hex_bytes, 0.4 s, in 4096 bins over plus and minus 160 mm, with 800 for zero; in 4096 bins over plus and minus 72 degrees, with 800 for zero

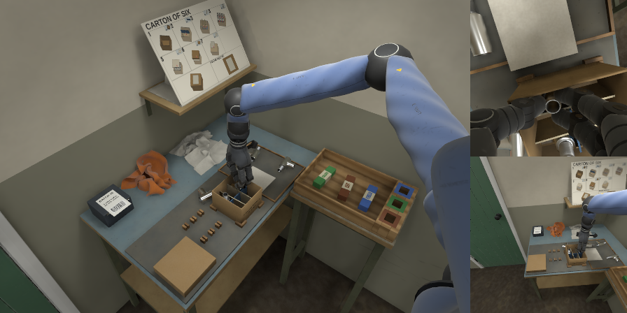R 12 885 855, 1 100 -2, 55 -2 -84, 7, tips 0 -14 176, 15 16 178, -15 15 178. Base. Camera 988, 0 67 75, 100 0 0

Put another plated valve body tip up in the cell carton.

7FC80680B800800800EB48007538408008988288008A4832800800800
